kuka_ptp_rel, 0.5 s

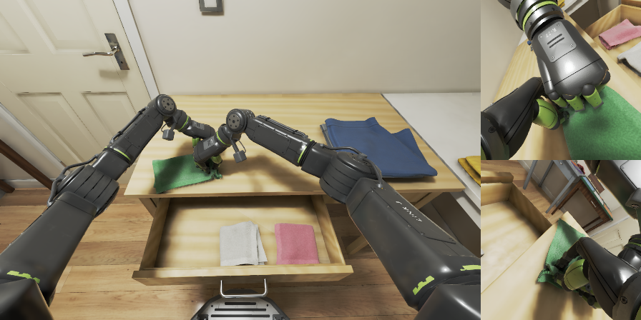R joints 67 3 -74 58 93 -62 -58, 515 110 819, 7 6 -100, -18 98 4, 4, tips 15 28 124, 21 46 124, 7 47 125, -12 48 122, -28 49 109. L joints 61 19 -47 50 85 -78 -63, 588 116 819, -6 -5 -100, -17 98 -4, 4, tips 15 -30 124, 21 -49 125, 6 -50 125, -13 -46 122, -27 -49 109. Torso joints 380. Base. Head 0 49. Camera 100 1 1346, 66 0 -75, 0 -100 0

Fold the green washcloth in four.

R: PTP_REL {A1 0.04, A2 -0.34, A3 -0.02, A4 -0.21, A5 -0.11, A6 0.05, A7 0.15}
R: GRIP(0.0)
R: SET_thumb({thumb_x 0.4, thumb_y 2.8, thumb_z -1.5})
R: SET_middle({middle_x 0.0, middle_y -1.6, middle_z -0.4})
L: PTP_REL {A1 0.10, A2 -0.24, A3 -0.04, A4 -0.08, A5 -0.10, A6 0.05, A7 0.17}
L: GRIP(0.0)
L: SET_thumb({thumb_x -0.1, thumb_y -1.1, thumb_z -0.3})
L: SET_middle({middle_x -0.3, middle_y 1.2, middle_z -0.2})
